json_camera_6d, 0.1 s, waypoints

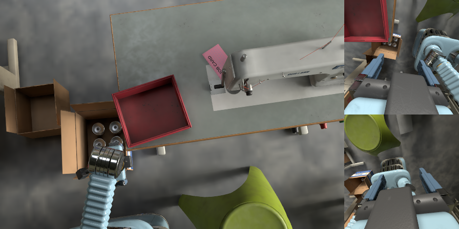R 208 773 893, 0 18 98, 14 97 -18, 94. L -160 155 1019, 0 18 98, 14 97 -18, 94. Camera 1962, 0 -18 -98
{"right": {"position": [0.208, 0.773, 0.893], "rotation": [0.990, -0.141, 0.024, 0.143, 0.974, -0.179], "gripper": 0.094}, "left": {"position": [-0.160, 0.155, 1.019], "rotation": [0.990, -0.140, 0.027, 0.142, 0.974, -0.179], "gripper": 0.094}}

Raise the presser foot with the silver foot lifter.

{"right": {"position": [0.207, 0.773, 0.887], "rotation": [0.990, -0.141, 0.024, 0.143, 0.974, -0.178], "gripper": 0.094}, "left": {"position": [-0.160, 0.155, 1.013], "rotation": [0.990, -0.140, 0.026, 0.143, 0.974, -0.177], "gripper": 0.094}}
